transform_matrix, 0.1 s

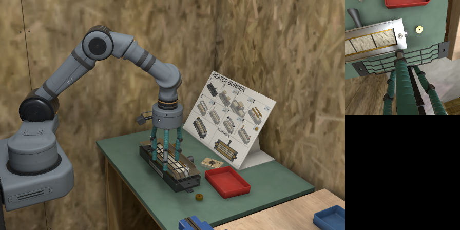R 479 -34 126, -1 0 -100, 50 -86 0, 72. Base. Camera -110 -1090 826, 46 79 -40, 87 -49 3
matrix: 0.864 0.504 -0.008 0.479 0.504 -0.864 -0.001 -0.034 -0.007 -0.004 -1.000 0.126; gripper: 0.072
base: 0.000 0.000 0.000

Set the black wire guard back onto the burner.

matrix: 0.866 0.500 -0.005 0.503 0.500 -0.866 0.002 0.009 -0.003 -0.004 -1.000 0.142; gripper: 0.063
